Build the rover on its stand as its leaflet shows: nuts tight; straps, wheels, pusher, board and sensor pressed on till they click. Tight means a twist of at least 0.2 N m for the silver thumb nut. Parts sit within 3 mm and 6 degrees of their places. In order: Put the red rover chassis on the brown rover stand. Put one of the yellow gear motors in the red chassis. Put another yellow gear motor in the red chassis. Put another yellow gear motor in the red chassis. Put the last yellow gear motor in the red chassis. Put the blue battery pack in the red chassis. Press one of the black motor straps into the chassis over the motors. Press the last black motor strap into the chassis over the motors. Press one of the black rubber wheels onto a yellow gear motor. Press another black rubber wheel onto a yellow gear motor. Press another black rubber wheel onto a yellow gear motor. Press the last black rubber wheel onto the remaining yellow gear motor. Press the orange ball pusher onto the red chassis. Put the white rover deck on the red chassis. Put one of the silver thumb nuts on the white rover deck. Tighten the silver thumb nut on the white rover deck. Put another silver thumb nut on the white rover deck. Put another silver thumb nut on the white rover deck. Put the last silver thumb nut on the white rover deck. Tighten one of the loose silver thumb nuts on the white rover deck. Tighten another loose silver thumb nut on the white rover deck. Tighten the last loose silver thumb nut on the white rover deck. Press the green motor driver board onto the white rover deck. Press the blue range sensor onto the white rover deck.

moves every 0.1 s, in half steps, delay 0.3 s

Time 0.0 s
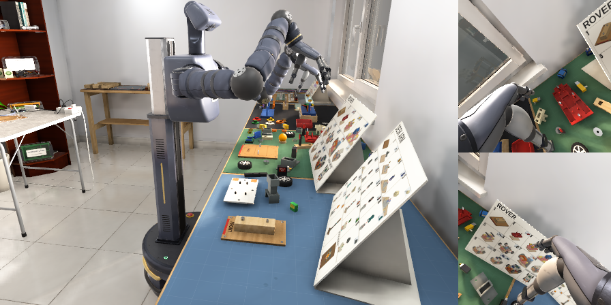C519 R569531533500600500598500482096t515488623i521606624m504606625r487607622l472604602e511527479 L600555641500600500402500518096t515512623i521394624m504394625r487393622l472396602e547569686

hold
B495500500
B482500500
B467500500
B456500500
B451500500
B453500499
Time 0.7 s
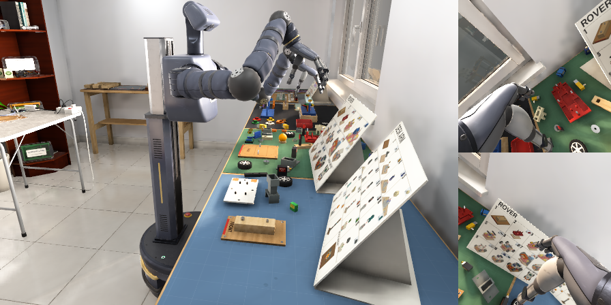C519 R563532534499600500598501482096t515488623i521606624m504606625r487607622l472604602e504527480 L594556643499600500402499518096t515512623i521394624m504394625r487393622l472396602e539568688

B463500499
B478500500
B493500503
B500500510
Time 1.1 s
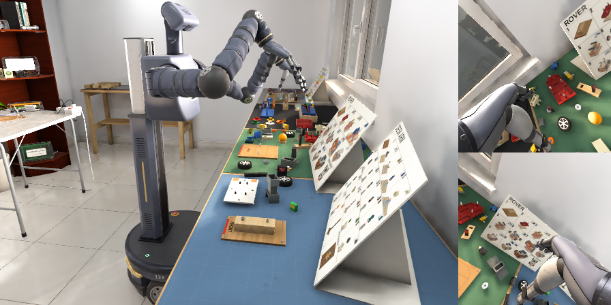C519 R543531537500600500598500482096t515488623i521606624m504606625r487607622l472604602e488527483 L574554646500600500402500518096t515512623i521394624m504394625r487393622l472396602e524568690

B501500522
B500500535
R497496505 L494496506 B500500546
R499498506 B500500556
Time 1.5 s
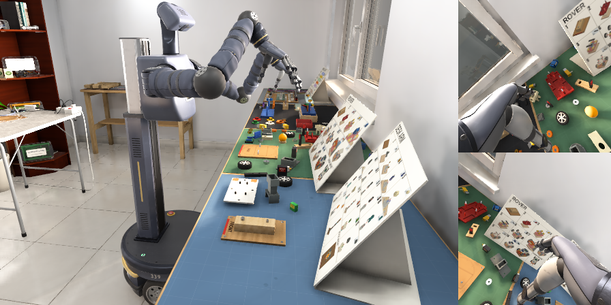C519 R542531540500600500599500484096t515488623i521606624m504606625r487607622l472604602e484527484 L571555649500600500401500516096t515512623i521394624m504394625r487393622l472396602e518569692

L501502503 B500500564
B500500570
B500500573
B500500576
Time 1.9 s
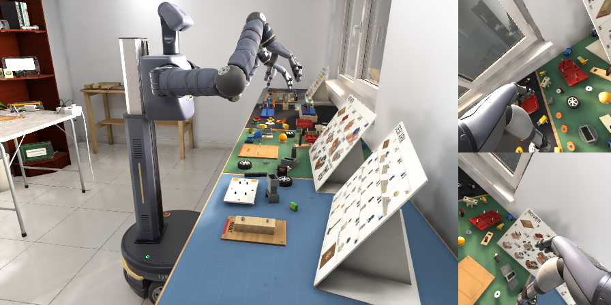C519 R551531562500600500600500501096t515488623i521606624m504606625r487607622l472604602e505527498 L561555675500600500400500499096t515512623i521394624m504394625r487393622l472396602e500569708

B500500576
L500500500 B500500574
R500500500 B500500569
B500500564
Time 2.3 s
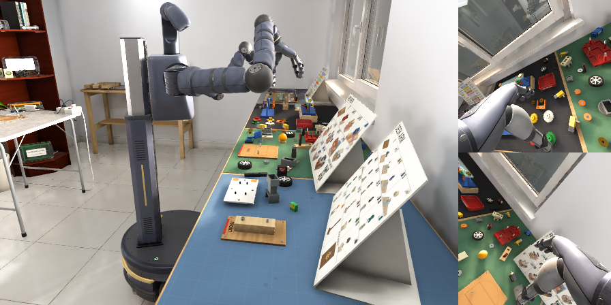C519 R558531592500600500597500524096t515488623i521606624m504606625r487607622l472604602e528527519 L541555704500600500403500476096t515512623i521394624m504394625r487393622l472396602e475569723

B500500556
B500500546
B500500535
R500500496 L502498497 B500500524
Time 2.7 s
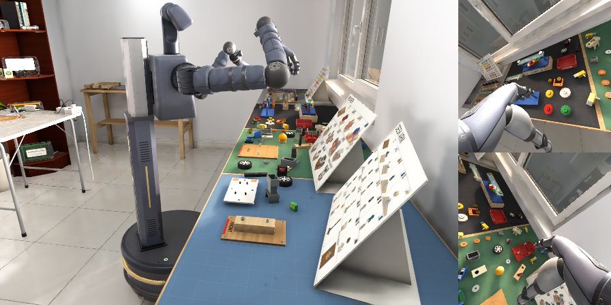C519 R558531619500600500590500543096t515488623i521606624m504606625r487607622l472604602e543527541 L520555726500600500410500457096t515512623i521394624m504394625r487393622l472396602e451569731

B500500512
R500500496 L502500497
hold
hold
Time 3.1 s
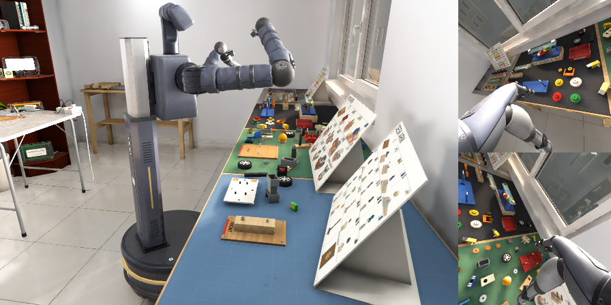C519 R557531629500600500587500549096t515488623i521606624m504606625r487607622l472604602e548527550 L511555732500600500413500450096t515512623i521394624m504394625r487393622l472396602e442569732

hold
hold
hold
hold
hold
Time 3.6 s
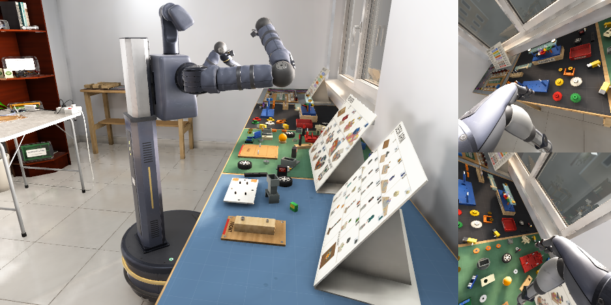C519 R557531629500600500587500550096t515488623i521606624m504606625r487607622l472604602e548527550 L511555732500600500413500450096t515512623i521394624m504394625r487393622l472396602e441569732

Ri501500500r500492501l500499501
Ri502500500m501500500r500462496l502480507
Rm502500500r502437471l505448498
Ri502500500r502447450l507438471
Rr502474452l505459452
Rr501496473l502486462
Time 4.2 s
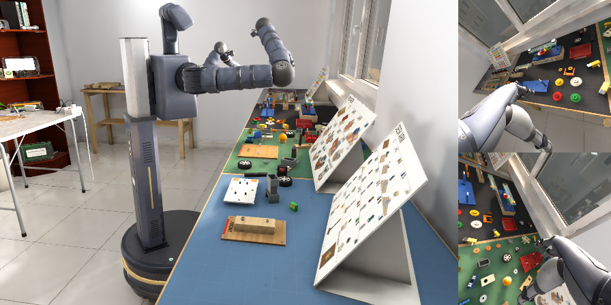C519 R557531629500600500587500549096t515488623i523605624m505606625r487566616l474580609e548527550 L511555732500600500413500450096t515512623i521394624m504394625r487393622l472396602e441569732

Rl500500483
hold
R510504499500496500500r500500499l500501498
R525512497500488500500r500500499l501501499e494498475
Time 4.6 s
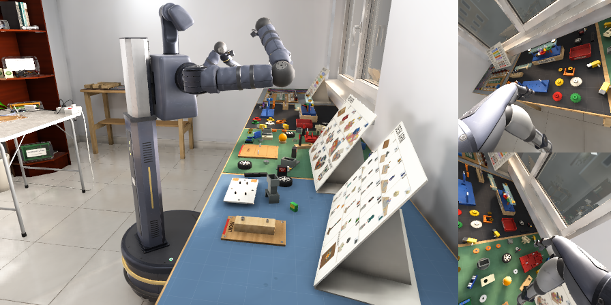C519 R557531629500600500587500549096t515488623i524605624m506606625r490540567l478538562e548527550 L511555732500600500413500450096t515512623i521394624m504394625r487393622l472396602e441569732

R544528494500482500500l501501499e491506457
R556548490500476500500
R562562491500474500500
R565566490502472501500
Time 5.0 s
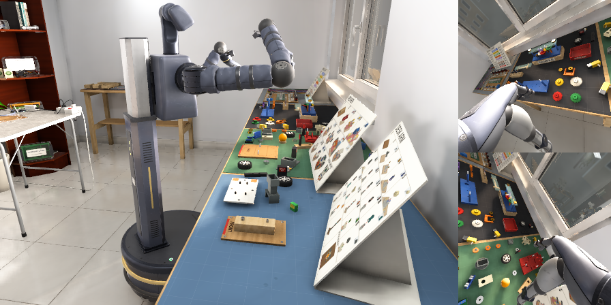C519 R561533629500600500584500555096t515488623i524605624m506606625r490540566l479539560e547527548 L511555732500600500413500450096t515512623i521394624m504394625r487393622l472396602e441569732

R564566492503472499500
R562564491501474498500
R562564491500474500500
R564564492500472500500
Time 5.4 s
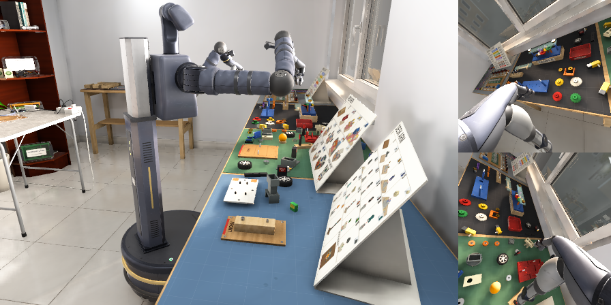C519 R576548627500600500569500572096t515488623i524605624m506606625r490540566l479539560e545537539 L511555732500600500413500450096t515512623i521394624m504394625r487393622l472396602e441569732

R564564492501472498500
R562564491501472498500
R562564491501472498500
R562564491501474498500
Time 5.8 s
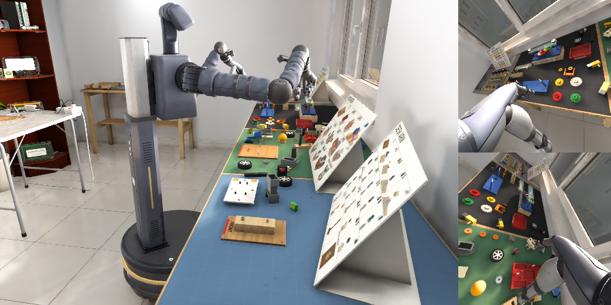C519 R588561625499600500555501584096t515488623i524605624m506606625r490540566l479539560e544542538 L511555732500600500413500450096t515512623i521394624m504394625r487393622l472396602e441569732

R562564494500474500500
R562564494500472500500
R556564492499474497500
R546566493499480497500
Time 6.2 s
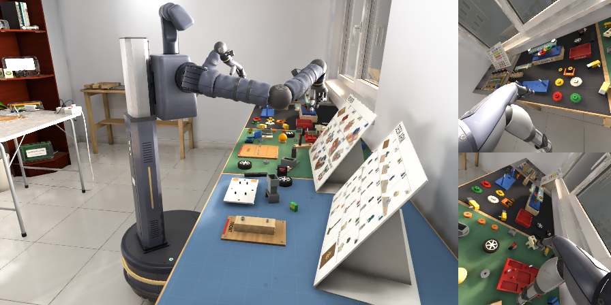C519 R602575623499600500536500593096t515488623i524605624m506606625r490540566l479539560e545547542 L511555732500600500413500450096t515512623i521394624m504394625r487393622l472396602e441569732

R531562496501486498500
R517552496
R507536497498498499500
hold
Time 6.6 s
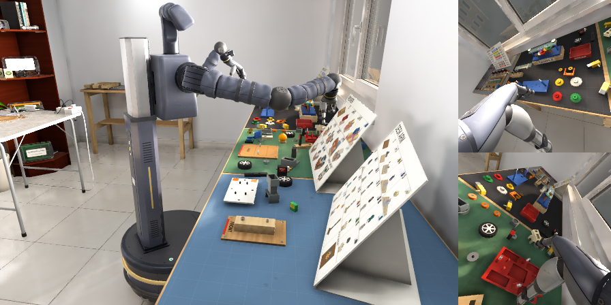C519 R614591622499600500518500598096t515488623i524605624m506606625r490540566l479539560e547552555 L511555732500600500413500450096t515512623i521394624m504394625r487393622l472396602e441569732

R500502500
hold
hold
hold
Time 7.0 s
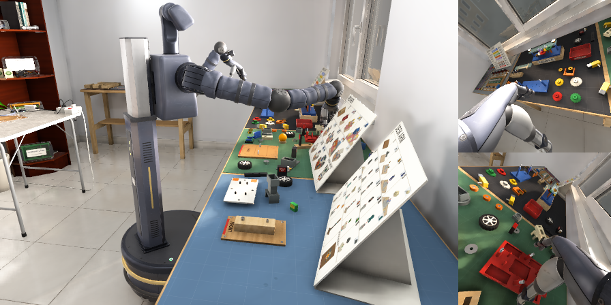C519 R615596621500600500518500598096t515488623i524605624m506606625r490540566l479539560e547553557 L511555732500600500413500450096t515512623i521394624m504394625r487393622l472396602e441568732

hold
R499498502
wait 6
R500518500
R498538499
R498550499
R500548500
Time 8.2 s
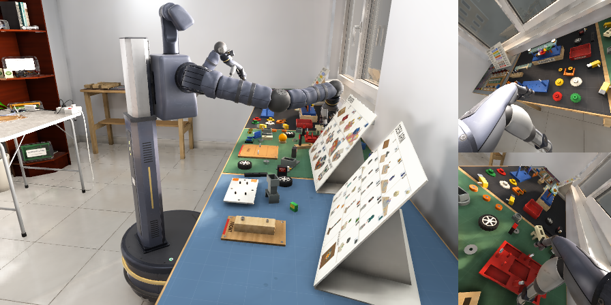C519 R615596622500600500518500598096t515488623i524605624m506606625r490540566l479539560e547553557 L511555732500600500413500450096t515512623i521394624m504394625r487393622l472396602e441569732

R498546499501498498500
R498540499
R498524499500500500500
hold
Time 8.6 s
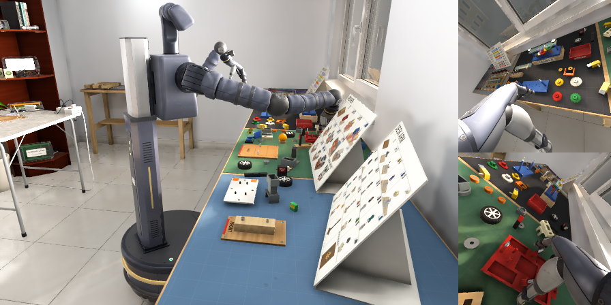C519 R614606621500600500517500598096t515488623i524605624m506606625r490540566l479539560e546557558 L511555732500600500413500450096t515512623i521394624m504394625r487393622l472396602e441569732

R500504500
hold
R499502502i500493501m500496500
Ri500492501m500495500
Ri500497501m500495500
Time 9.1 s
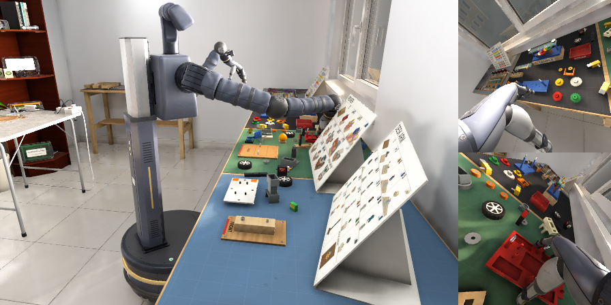C519 R614610621500600500517500599096t515487623i524606624m506606625r490540566l479539560e545560558 L511555732500600500413500450096t515512623i521394624m504394625r487393622l472396602e441569732

Rt500507502i500495501m500498500
Rt500521505i499488503m500492501r500500498l500500498
R501500498t501534505i499481503m500484501r500500497
Rt501534503i499477503m500481500r500500497l501500497
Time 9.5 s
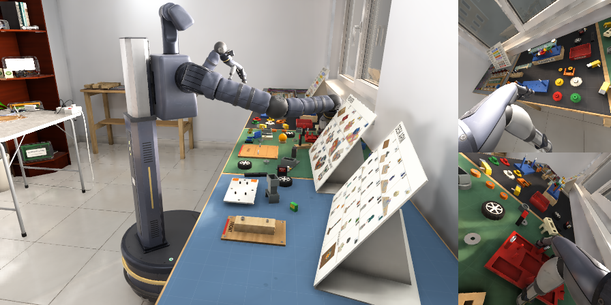C519 R614610622500600500517500599096t515487623i524603625m506603625r490540566l479539560e545560558 L511555732500600500413500450096t515512623i521394624m504394625r487393622l472396602e441569732

R500498500t501528502i499475503m500479500r500500497
R500490500m500478500r500500497l501500497
R500472500m500479500r500500497
R500452500r500500497l500500498
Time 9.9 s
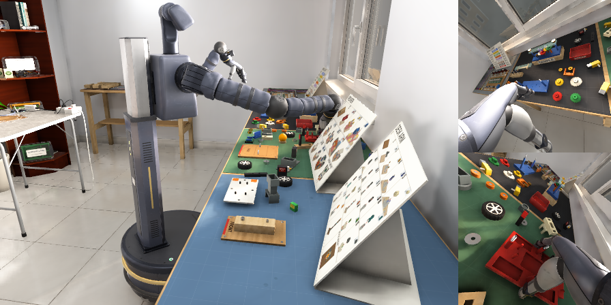C519 R614610621500600500517500599091t515497626i524603625m506603625r490540563l479539557e545560558 L511555732500600500413500450096t515512623i521394624m504394625r487393622l472396602e441569732

R500440500t500529502i498477503m500481500r500500497l500500498
R500438500e508470491
R500442500r500501498l500501498
R500450500
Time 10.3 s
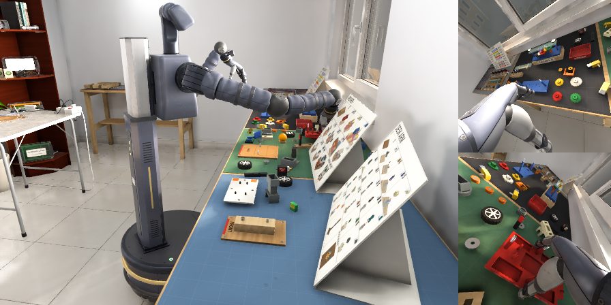C519 R614601621500600500517500599091t515496625i524601625m506601626r490540559l479540554e546556557 L511555732500600500413500450096t515512623i521394624m504394625r487393622l472396602e441568732

R500470500
Rt501529502r499501499l500501499
hold
hold
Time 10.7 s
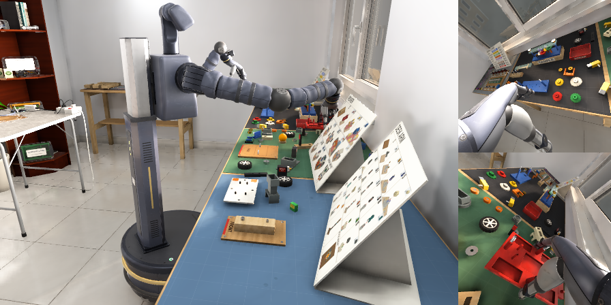C519 R614592622500600500517500599091t515496625i524601625m506601626r490541557l479540552e547552556 L511555732500600500413500450096t515512623i521394624m504394625r487393622l472396602e441569732

Rt502529502r500502499l500501499
hold
hold
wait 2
R481482500499502497500
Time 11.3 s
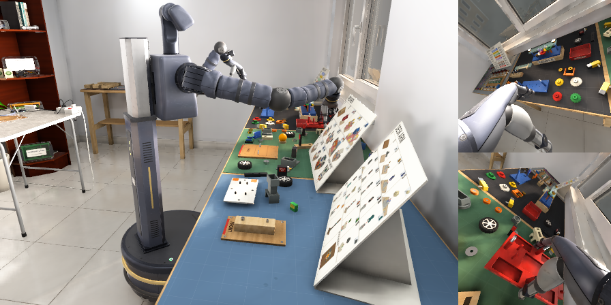C519 R614591621500600500517500599091t515495625i524601625m506601626r490543556l478542551e547552556 L511555732500600500413500450096t515512623i521394624m504394625r487393622l472396602e441569732

R461464502499504494500
R448448496498506492500
R445438490497510493500
R456424476498514496500
R467414461500520500500
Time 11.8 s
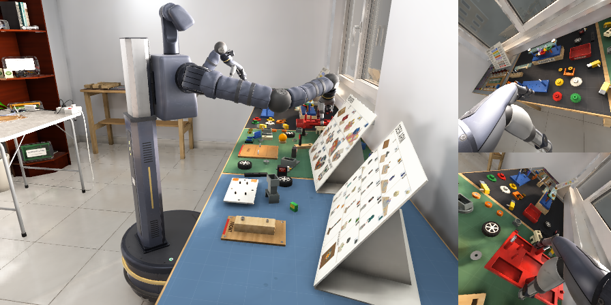C519 R609587622503600499519500598091t515495625i524601625m506601626r490543556l478542551e546552551 L511555732500600500413500450096t515512623i521394624m504394625r487393622l472396602e441569732

R466428444502528501500e479468431
R457450432502534501500
R452474426502536501500
R450488425502536501500t501528502m499481499
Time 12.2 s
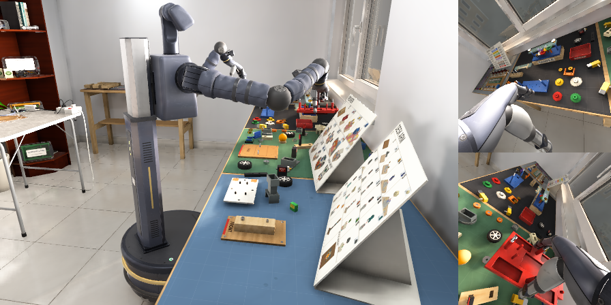C519 R600570615506600497532501595091t515495625i524601625m506601626r490543556l478542551e543548538 L511555732500600500413500450096t515512623i521394624m504394625r487393622l472396602e441569732

R449496426501536503500
R451498427499536502500
R450498429500536500500
R450498429502538501500
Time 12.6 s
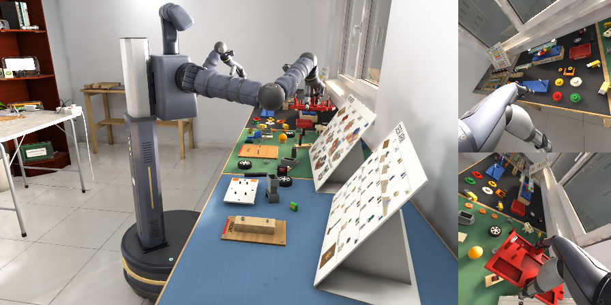C519 R588565597505600497559500581091t515495625i524600625m506600626r490543556l478542551e531542515 L511555732500600500413500450096t515512623i521394624m504394625r487393622l472396602e441569732

R449498426501538503500
R450498425499538502500
R451500427500536500500
R451500427500536500500
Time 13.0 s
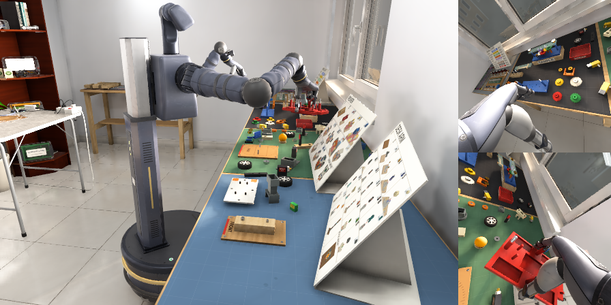C519 R578565583504600497577499563091t515495625i524600626m506600626r490543556l478542551e520537503 L511555732500600500413500450096t515512623i521394624m504394625r487393622l472396602e441569732

R452498426502536501500
R453498424502538501500e415464471
R454498425500538500500
R457498424500536500500t500528502i499478502
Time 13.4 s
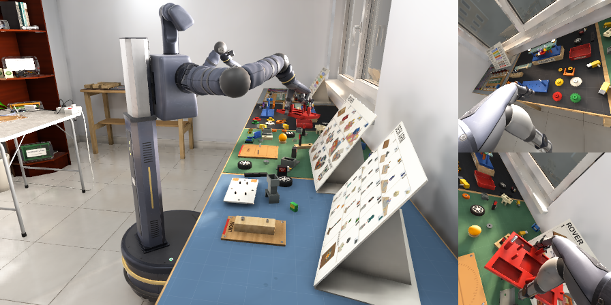C519 R567566567503600496592499539091t515495625i524600626m506600626r490543556l478542551e503527492 L511555732500600500413500450096t515512623i521394624m504394625r487393622l472396602e441569732

R457500422499536502500
R457498422500536500500
R459498421500538500500e415484497
R461498422500538500500t500530503i499480502m500484500
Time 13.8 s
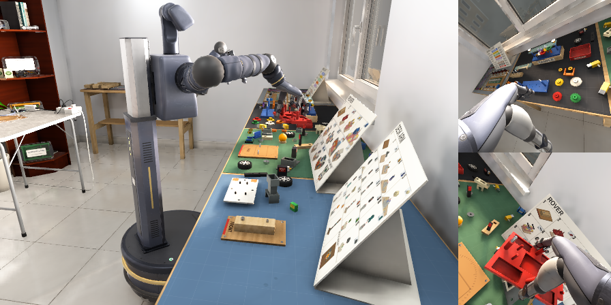C519 R557565550502600497599498512091t515494625i524600626m506600626r490543556l478542551e483519486 L511555732500600500413500450096t515512623i521394624m504394625r487393622l472396602e441569732

R464498421500536500500
R465498420500536500500
R464498417500538500500
R467498416497538501500t502529502i499479502m500482499
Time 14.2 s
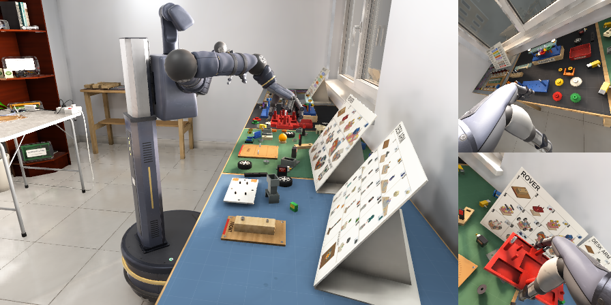C519 R548565533502600497599498483091t514494625i524599626m506600626r490543556l478542551e463515486 L511555732500600500413500450096t515512623i521394624m504394625r487393622l472396602e441569732

R469498417497536501500e448498513
R469500417500536500500e453520508
R471500414500538500500e460532504
R472498412498538499500e468540502
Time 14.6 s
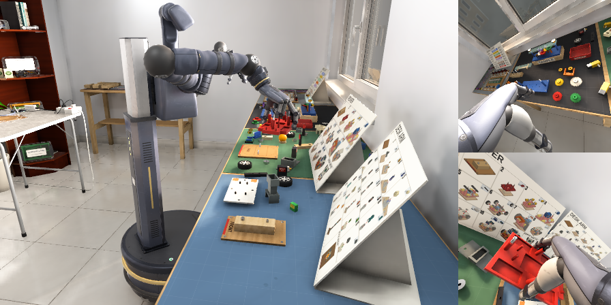C519 R541565514501600496590498456091t514494625i524600626m506600626r490543556l478542551e448512489 L511555732500600500413500450096t515512623i521394624m504394625r487393622l472396602e441569732

R473498413498536499500t503529503m499484500e477538503
R474500416500536500500e481518505
R475498414500538500500e485502505
R476498413497538501500e489498503
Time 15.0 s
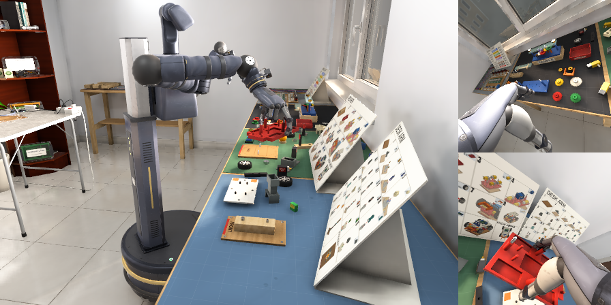C519 R534565495501600496574497433091t514494624i524599626m506599626r490543556l478542551e438519490 L511555732500600500413500450096t515512623i521394624m504394625r487393622l472396602e441569732

R477498411497536501500e497500501
R476498410498538499500
R476498413498538499500
R476498413498536499500
